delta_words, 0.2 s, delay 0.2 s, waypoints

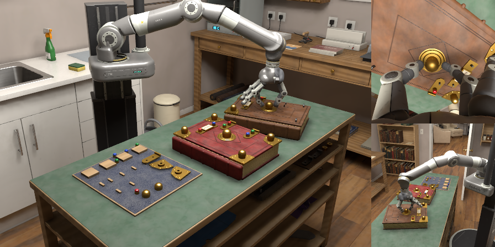R 393 652 1663, 0 100 0, -100 0 1, 44, tips 0 -36 176, 30 123 158, 0 32 178, -30 123 158. Base. Camera 1616, 0 42 91, 100 0 0

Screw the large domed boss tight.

R right 1 ccw 28 open 1t500501500i500501499m500500500r500502499 B500500500
